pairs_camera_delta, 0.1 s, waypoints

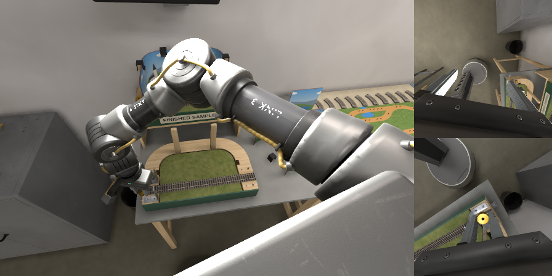R -217 175 660, 0 62 78, -98 -15 12, 24. L -478 146 227, 0 61 79, 21 -77 60, 110. Base. Head -23 52. Camera 767, 0 -62 -79

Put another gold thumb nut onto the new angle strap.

R: position x=+0 y=+21 z=+29 rotation rx=+0.1 ry=-0.2 rz=+0.3 grip=-24 | L: position x=+1 y=+0 z=+0 rotation rx=-0.3 ry=+0.1 rz=-0.1 | base forward=+0 left=+0 turn_left=+0.0 | head pan=+0.9 tilt=+0.0
